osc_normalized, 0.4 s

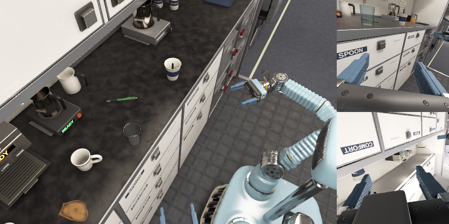R 347 -296 903, 64 77 -7, -77 64 -1, 94. L 352 300 902, 60 -80 -7, -80 -60 -4, 94. Camera 269 496 1760, 30 -51 -80, -87 -50 -1

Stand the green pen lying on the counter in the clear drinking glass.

[0.000, -0.003, 0.216, 0.000, 0.000, 0.000, -1.00, 0.000, 0.002, 0.218, 0.000, 0.000, 0.000, -1.00]
